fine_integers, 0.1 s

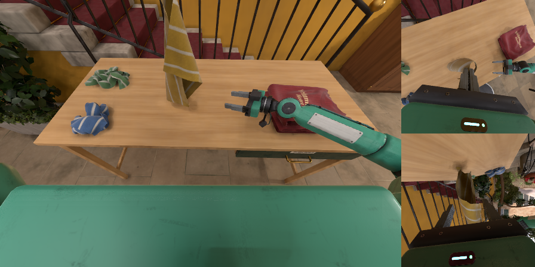R 548 -128 982, 43 88 -22, -90 44 0, 70. L 652 107 1301, 32 -34 -88, -60 -80 9, 2. Base. Head 0 57. Camera 125 -1 1382, 54 0 -84, 0 -100 0
54848,-12827,98242,-9860,15773,7870,6998,65162,10724,130065,27077,-8703,6229,225,0,0,0,15,10010

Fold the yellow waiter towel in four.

54847,-12832,98243,-9870,15796,7864,6998,65160,10714,130078,27073,-8724,6235,232,-3,3,0,17,9993
